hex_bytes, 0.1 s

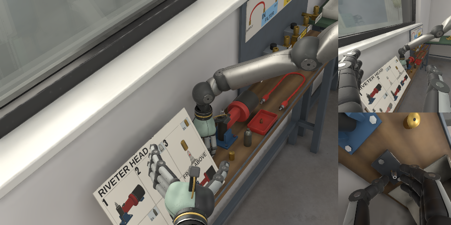R 36 1080 1126, -5 99 -9, 31 -7 -95, 21, tips 0 -21 145, 23 19 147, 0 18 147, -23 18 147. L -10 643 634, 1 7 100, 98 21 -2, 126, tips 0 76 145, 23 -74 147, 0 -74 147, -23 -74 147. Base. Camera 1127, -5 62 78, 100 8 0

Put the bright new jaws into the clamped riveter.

7FD7FF832800800800DF9800800800800800800800800800800800800800800800800800800000800800800800800800800800800800800800800800800
